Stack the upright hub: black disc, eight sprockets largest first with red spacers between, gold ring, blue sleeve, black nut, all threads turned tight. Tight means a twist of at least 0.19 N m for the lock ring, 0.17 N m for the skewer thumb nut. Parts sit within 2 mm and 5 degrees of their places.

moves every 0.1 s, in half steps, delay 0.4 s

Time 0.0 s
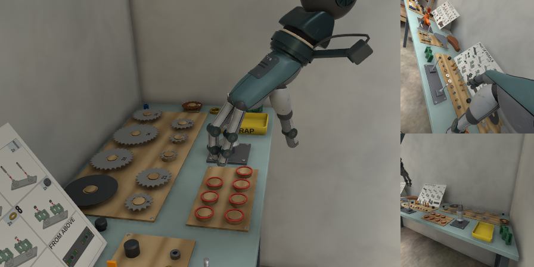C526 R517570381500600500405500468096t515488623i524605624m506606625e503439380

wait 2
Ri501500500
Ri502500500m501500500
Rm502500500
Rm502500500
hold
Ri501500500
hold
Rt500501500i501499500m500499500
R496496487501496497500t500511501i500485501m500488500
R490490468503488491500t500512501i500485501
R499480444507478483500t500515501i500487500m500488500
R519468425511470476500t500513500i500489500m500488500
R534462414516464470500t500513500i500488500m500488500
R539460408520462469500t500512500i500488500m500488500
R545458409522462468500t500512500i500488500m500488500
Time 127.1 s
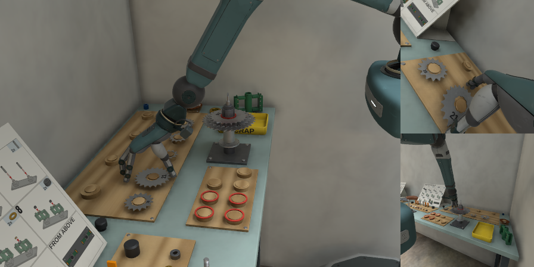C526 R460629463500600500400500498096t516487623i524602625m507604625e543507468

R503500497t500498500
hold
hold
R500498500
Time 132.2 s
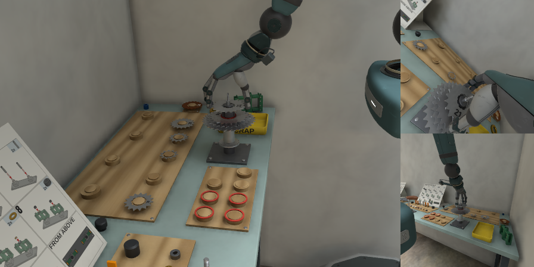C526 R513597494499600502403499523085t515496625i524597626m507596625e585469479

R503502501
R500502500
R499502498
hold
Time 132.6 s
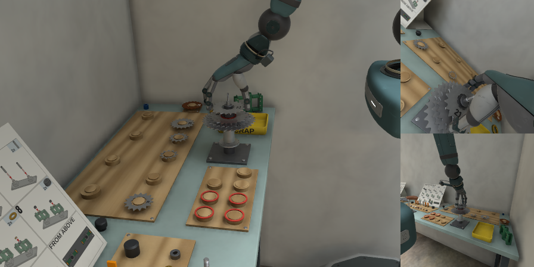C526 R513598494500600502403500523085t515496625i524596626m507596625e584469479

R500502500
hold
hold
hold
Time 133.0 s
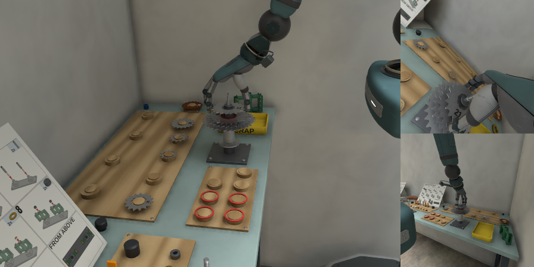C526 R513599494500600502403500523085t515496625i524596625m507596625e584470479

R500502500502498499500
R500508500504494499500
R499510498504494499500
R499510498504494499500
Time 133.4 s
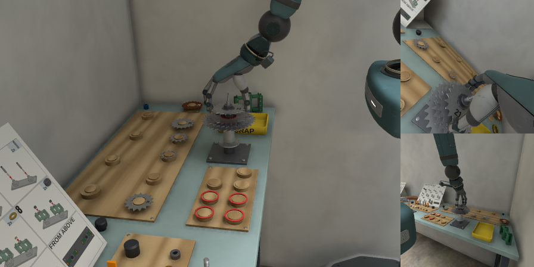C526 R513599494500600502403500523085t515496625i524596625m507596625e583470479

R500508500504492499500
R500508500504492499500
hold
hold
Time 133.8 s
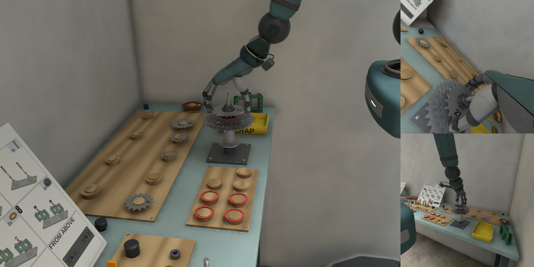C526 R513601494501600504402500520085t515496625i524596625m507596625e582470479

R500500500500500500500t499506501i500497501
hold
Rt499505501m500499500
Rt500502500i500499500
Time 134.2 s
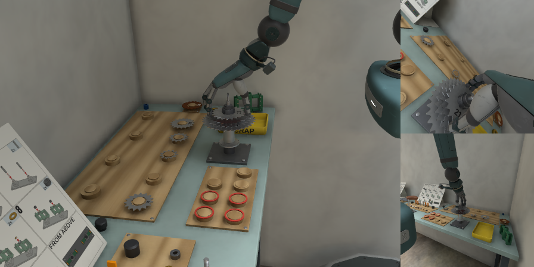C526 R513602494501600507401500516085t516496625i523596625m507596625e580471479

Rt500499500i500501500m500501500
Rt500497500i500503500m500503500
Rt500496500i500504500m500505500
Ri500505500m500505500
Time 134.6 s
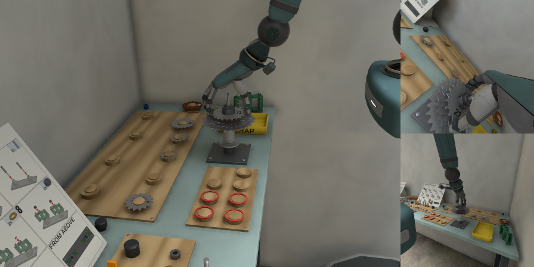C526 R513602494501600507401500516085t515496625i524597626m507596625e580471480

hold
Ri500501500
R500496500
R500484500
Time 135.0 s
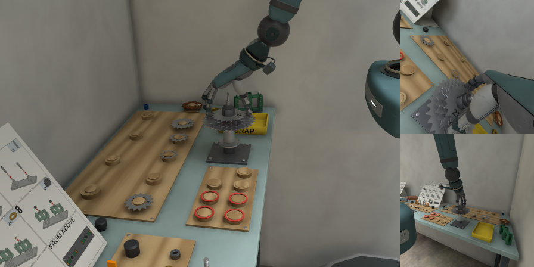C526 R513602494501600507401500516093t515492624i524601625m507600626e580471480

R500474500
R500478500
R500492500
hold
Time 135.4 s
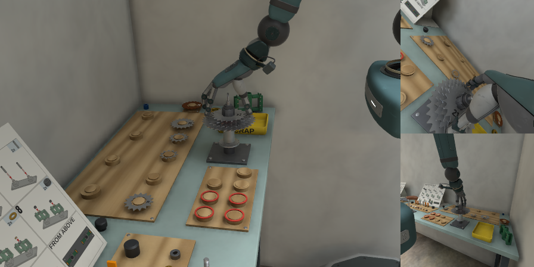C526 R513601494501600507401500516096t515492624i524603625m507602625e582471479

hold
Rt500506500i500495500m500495500
Rt500512500i500489500m500489500
Rt500511500i500489500m500488500
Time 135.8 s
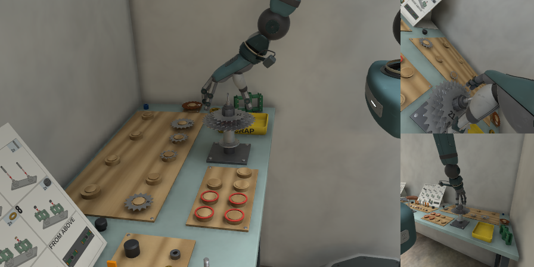C526 R513598494501600507401500516096t515492624i524603625m507602625e584469479

Rt500510500i500490500m500488500
Rt499510500i500489500m500488500
Rt500505500i500499500m500498500
Rt500514499i500495500m500495499
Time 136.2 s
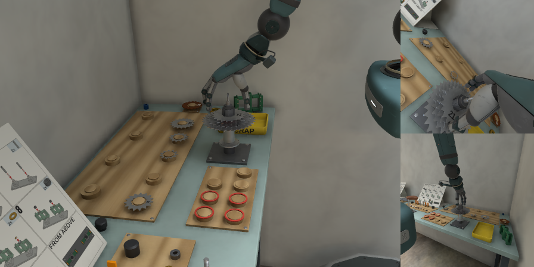C526 R513598494501600507401500516080t516500625i524594626m507595625e584469479

Rt500503500i500497500m500497500
Rt500508499i500494499m500493499
Rt500497500i500498499m500499500
R499500496i500499500
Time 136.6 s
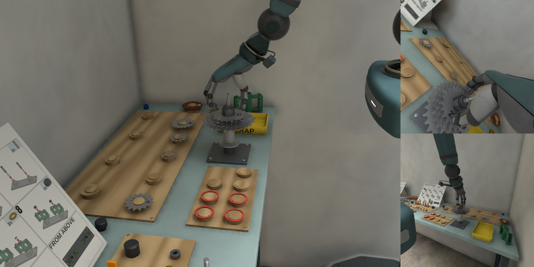C526 R513598494501600507401500516061t515509625i524586626m507585626e584469479

R494500475500494500500
R486502450498488501500
R480506422498482501500
R474512401496480501500
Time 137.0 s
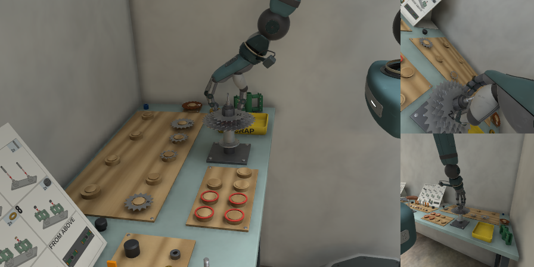C526 R513598494501600507401500516052t515514624i524581625m507581625e584469478

R473520391494478502500
R472530389496478501500
R473542393496478501500
R475554399494482502500
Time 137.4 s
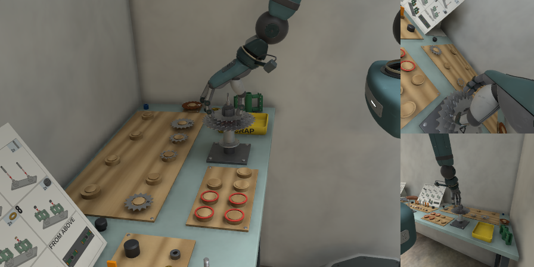C526 R510599482500600506400500506053t515513624i524581626m507581625e582470476

R476566403494484502500
R478574408496484501500
R481576418496486501500
R484570428496488501500
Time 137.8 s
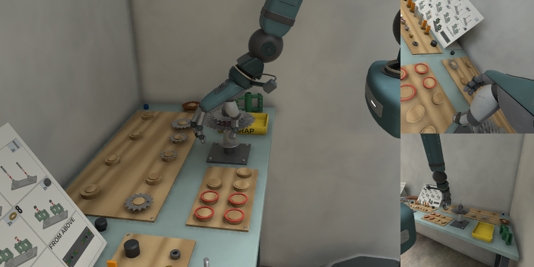C526 R504606461499600503400500490053t515513624i524581626m507581625e574474469

R490558453
R495546476
R500526492
hold
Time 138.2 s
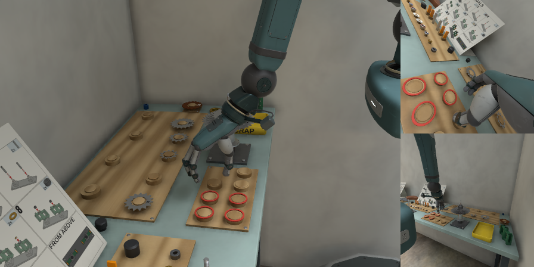C526 R499622443499600501402499480054t515513624i524581626m507582625e560486459

R502500499500500500500
hold
Rt500505500i500495500m500495500
hold
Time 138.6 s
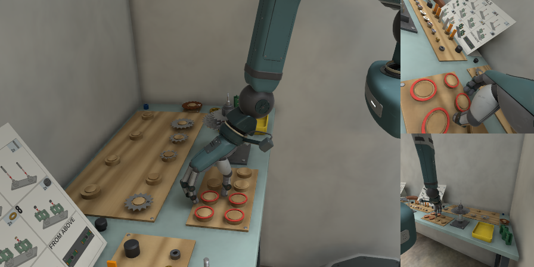C526 R498630439498600500402498478054t515513624i524581626m507582625e553494455

Rt500505500i500495500
Rt500504500i500495500m500495500
Rt500504500i500495500
Rt500504500m500496500
Rt500502500m500499500
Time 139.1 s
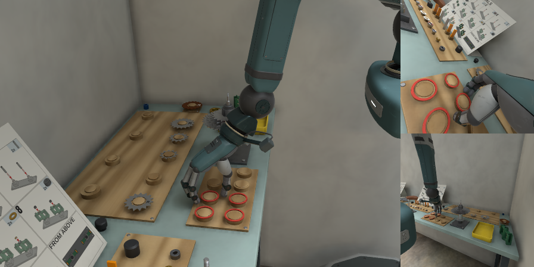C526 R498630438499600500403498478047t515516624i524578626m507578625e553494455

Rt500506499i500497499m500499499
Rt501510498i500495499m500497499
hold
Rt501510498i499494499m500495499
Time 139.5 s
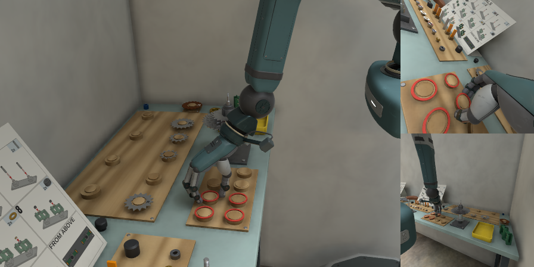C526 R498630439499600500403498478039t515519624i524573626m507573625e553494455

R500496500i499493499
R500488500
R502470506
R504448513500502500500
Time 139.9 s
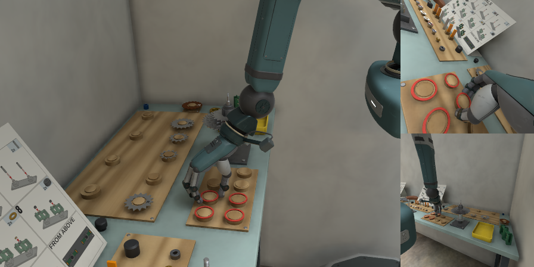C526 R498630439499600500403498478036t515521624i524572625m507573625e553494455

R506424527500506500500
R511410541500508500500t500508499i499495499
R513402548500510500500m500497500
R514400552500512500500
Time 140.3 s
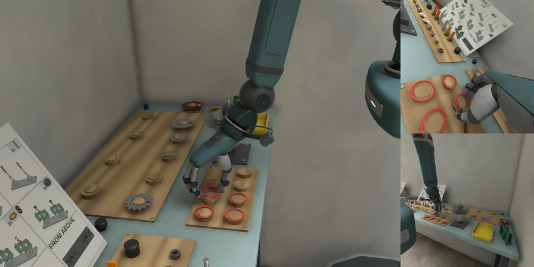C526 R498625439498600500402498478036t515521624i524572625m507572625e555491456

R513400555500512500500t501508499
R513400557501512497500t501507499i499496499
R515404562501514497500t501506499
R518412570500516500500m500498499
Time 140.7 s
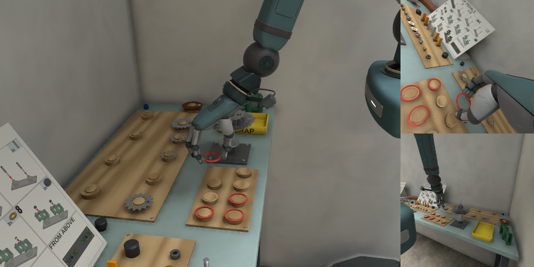C526 R500606448498600500401498485036t515521624i524572625m507572625e569478462

R521428581500520500500
R523448593502522499500
R526484603501524497500t500507499
R526520605501526497500t500508499m500497500
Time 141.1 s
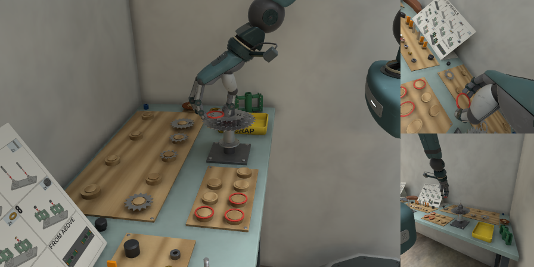C526 R504585460498600500400498494037t516520624i524572625m507572625e588467468

R524546604500526500500
R521558594500524500500
R515568562502516499500m500497499
R507570529
